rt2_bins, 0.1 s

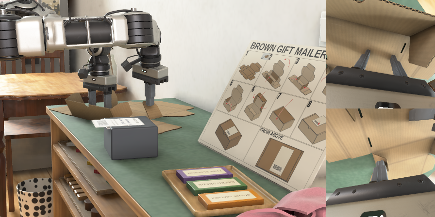R 569 -112 55, 13 14 -98, -10 99 12, 0. L 470 19 15, 1 0 -100, -9 100 0, 58. Base. Camera -436 -1244 340, 67 71 -20, 73 -68 1

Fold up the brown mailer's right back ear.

0 128 133 121 129 132 129 255 128 128 128 128 128 128 120 128 128 128
